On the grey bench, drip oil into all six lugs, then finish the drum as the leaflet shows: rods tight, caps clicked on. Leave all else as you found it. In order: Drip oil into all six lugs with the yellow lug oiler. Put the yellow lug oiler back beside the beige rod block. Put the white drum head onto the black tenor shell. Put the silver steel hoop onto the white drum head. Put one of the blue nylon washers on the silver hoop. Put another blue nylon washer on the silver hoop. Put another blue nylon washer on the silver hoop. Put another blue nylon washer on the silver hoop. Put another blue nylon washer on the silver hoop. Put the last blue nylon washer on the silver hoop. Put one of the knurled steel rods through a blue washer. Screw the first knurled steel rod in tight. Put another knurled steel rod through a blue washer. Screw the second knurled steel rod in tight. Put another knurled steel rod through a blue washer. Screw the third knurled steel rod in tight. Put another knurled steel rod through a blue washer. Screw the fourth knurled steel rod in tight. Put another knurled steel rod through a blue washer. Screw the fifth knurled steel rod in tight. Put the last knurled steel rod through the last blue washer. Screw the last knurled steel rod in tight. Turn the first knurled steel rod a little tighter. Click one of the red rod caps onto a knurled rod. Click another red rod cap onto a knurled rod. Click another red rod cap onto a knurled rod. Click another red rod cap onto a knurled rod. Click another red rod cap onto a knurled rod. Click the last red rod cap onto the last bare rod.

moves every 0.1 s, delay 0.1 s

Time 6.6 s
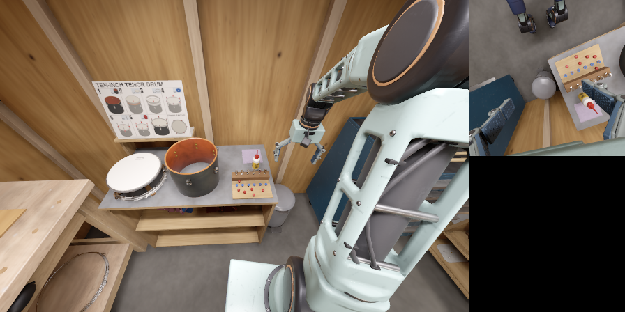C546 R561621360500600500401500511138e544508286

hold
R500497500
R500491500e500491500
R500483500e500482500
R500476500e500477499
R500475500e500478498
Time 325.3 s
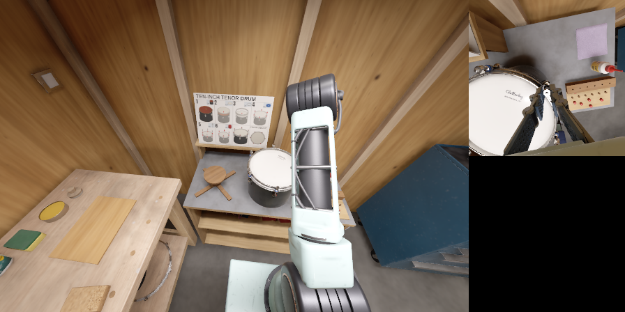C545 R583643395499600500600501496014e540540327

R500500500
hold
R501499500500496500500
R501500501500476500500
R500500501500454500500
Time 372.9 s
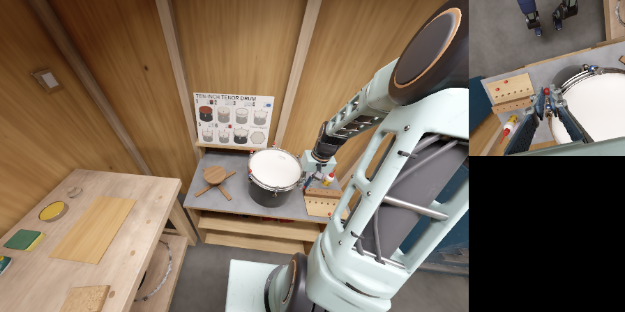C545 R571642346501600501401501511012e551510287

R445481499
R459489499
R473496500
R488500500
hold
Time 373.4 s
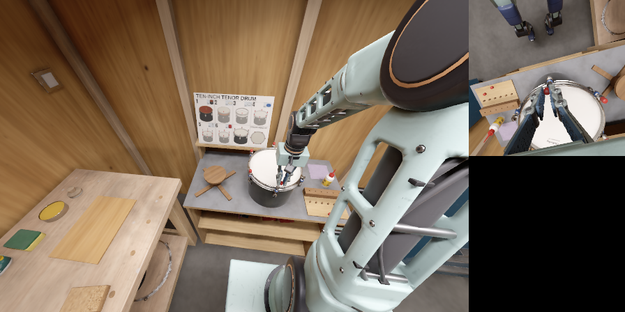C546 R547633345501600500401501511012e542506279

hold
R500500500
hold
R499506501
R500512501
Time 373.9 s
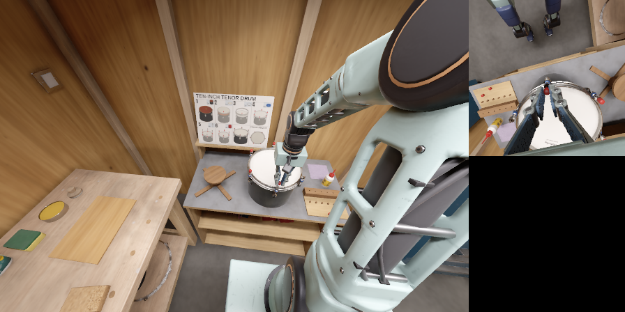C546 R546634345500600500401500511012e542506279

R500514500
R500512500
R500510500
R500509500
hold
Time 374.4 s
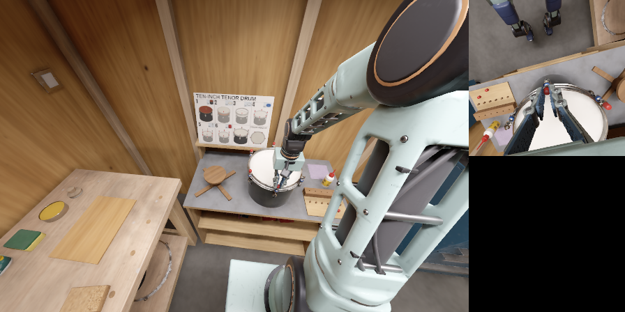C546 R546640345500600500401500511012e543507284

R500506500
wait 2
R500504500
R500502500
R500500500
R500498500
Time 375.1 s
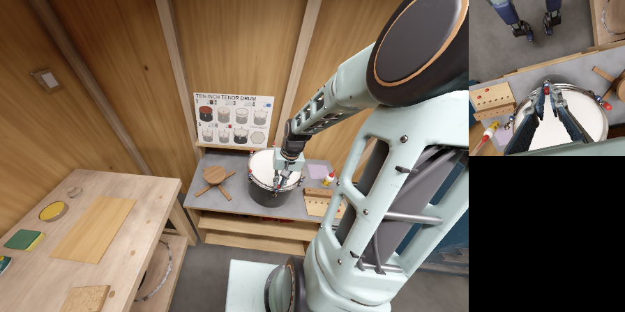C545 R546640345500600500401500511012e543507284

hold
hold
R500498500500500500518
hold
hold
hold
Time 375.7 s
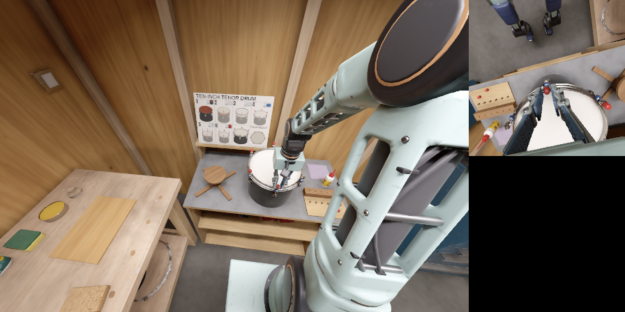C546 R546639345500600500401500511025e543507284

hold
hold
R500495500500500500492
R500486500
R508482499
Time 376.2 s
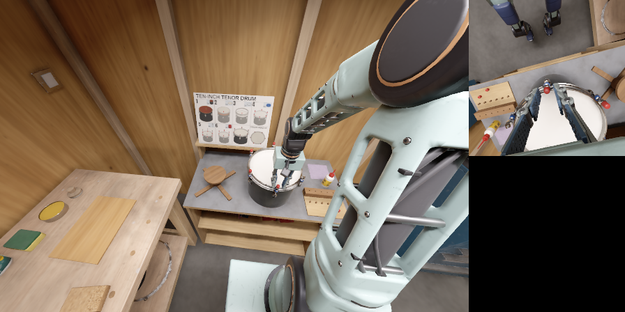C546 R546639345500600500401500511031e542507283

R522483498
R537497498
R547517497
R552532496
R553537495
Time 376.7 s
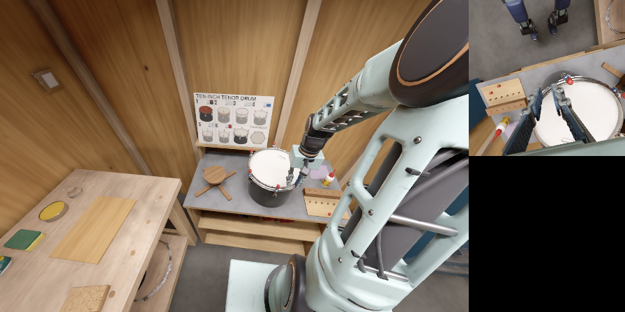C545 R560636344500600500401500511023e546507281

R552538495
R551539496
R550539496e539523522
R550539496
R551540496
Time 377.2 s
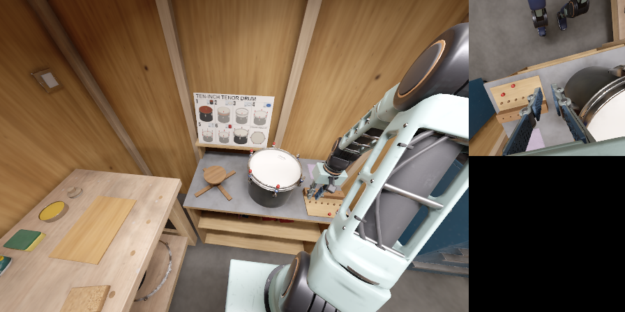C546 R591659341499600500401499511023e564517295

R550540497
R549539497
R548539497
R540533497
R528523498
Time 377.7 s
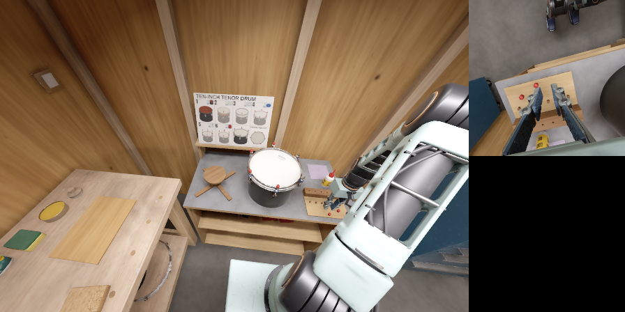C546 R617680339499600500401499511023e586535302

R516511499
R506504500
hold
hold
hold
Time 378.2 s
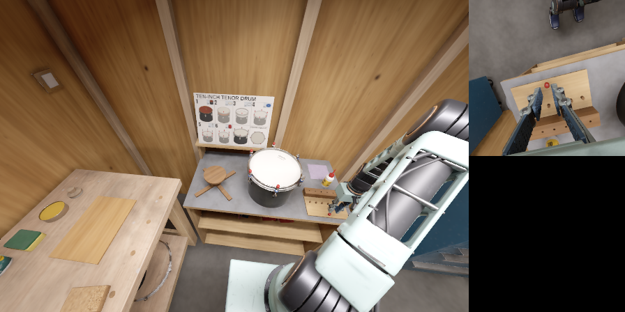C546 R623685339500600500401500511023e592542303

R500507500
R500514500
R500518500
R501516500
R500515500
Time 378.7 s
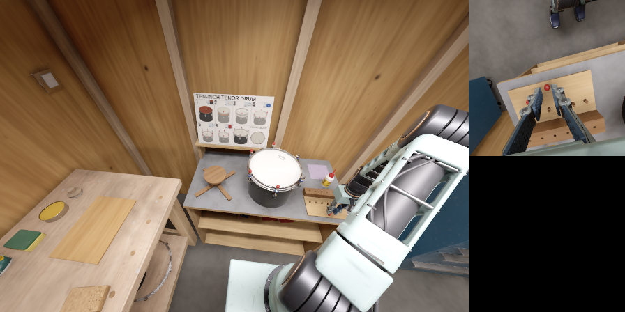C546 R623690339500600500401500512023e593545305

R500512500
R499507500
hold
hold
R501500500500500500484
hold
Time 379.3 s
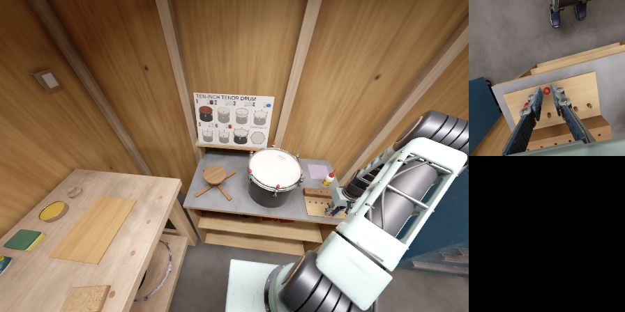C546 R623694339500600500401500512023e595549306

R500500500
hold
hold
hold
hold
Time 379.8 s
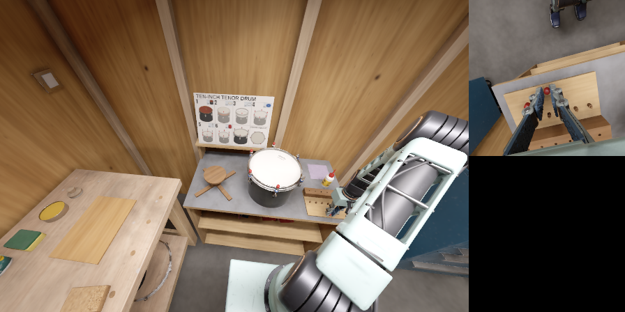C546 R623694339500600500401500512016e595549306

hold
hold
hold
R500490500
R499478502
R493462510
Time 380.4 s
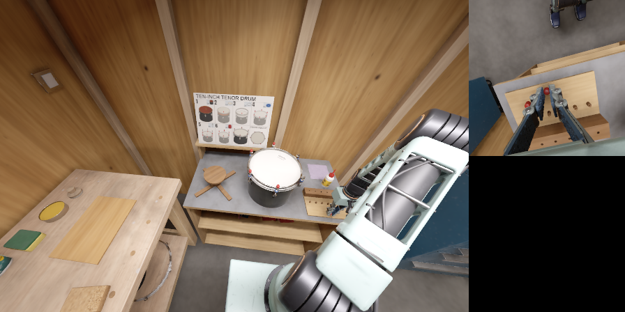C546 R623691339500600500401500512013e594548306

R486454519
R477453531
R471458539
R469461544
R468461545
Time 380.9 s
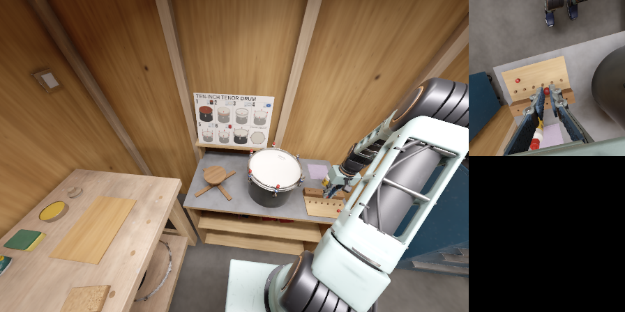C546 R613668354500600500401500512013e581534305

R468461544
R469461543
R469461544
R469461545
R469463544
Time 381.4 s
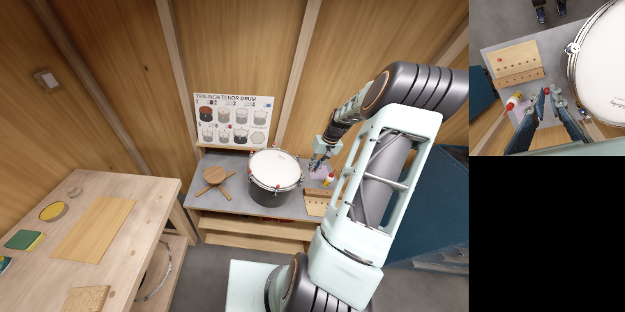C546 R597649375500600500401500511013e568529310

R470467541
R476477533
R484487522
R493495510
R498499503
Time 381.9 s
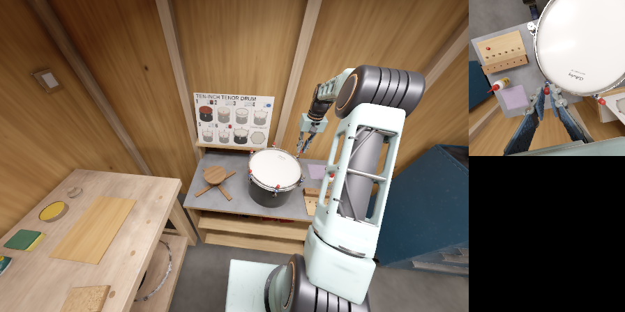C546 R583633394500600500401500511013e560532316

hold
hold
R501500500
hold
R501503500
R500509499
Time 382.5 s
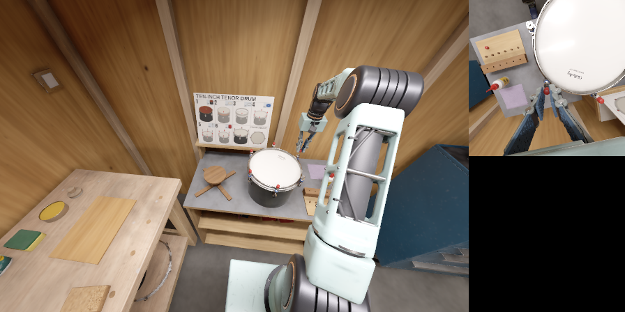C546 R583633395500600500401500511013e560532316

R500513499
R500514499
R501512500
R500510500
R500507500
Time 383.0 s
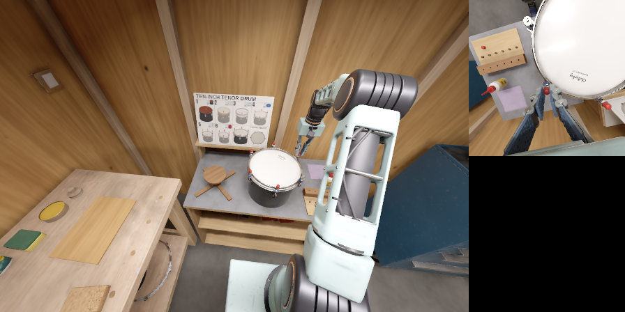C546 R583640394500600500401500511013e561534318

hold
hold
R501502500
R501499500
R501498500
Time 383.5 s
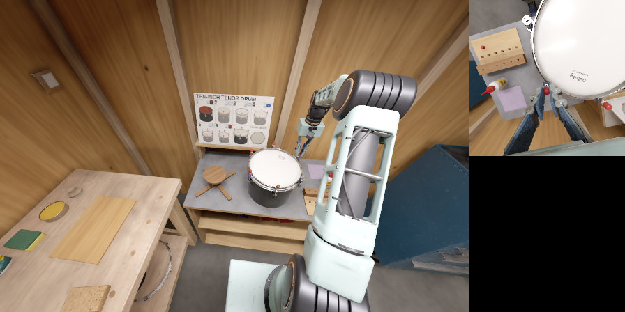C545 R583640395500600500401500511013e561534318

hold
hold
R501498500500500500518
hold
hold
hold
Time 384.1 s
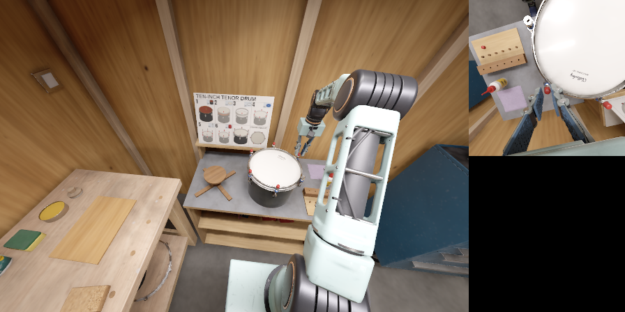C546 R583639394499600500401499512024e561534318

hold
hold
R499495500
R499487500
R505481495500500500492
R515483486
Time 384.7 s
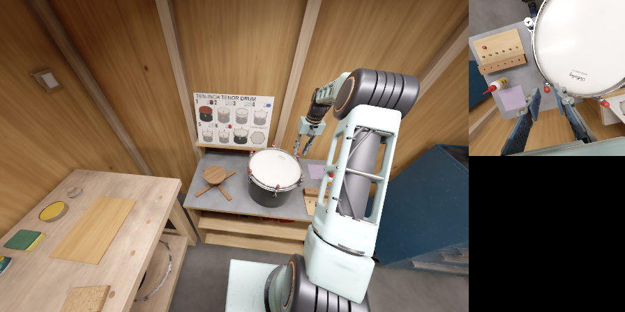C546 R583638394499600500401499511031e560533317

R526497476
R532518469500500500500
R536533466
R536539465
R536540465
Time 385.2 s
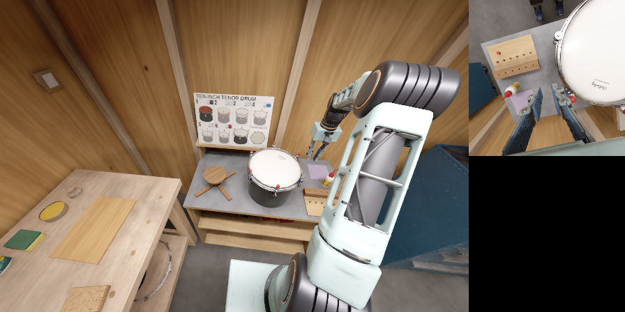C546 R597640382500600500401500511023e566529311

R536539466
R536539466
R536539466
R536538466
R536539465
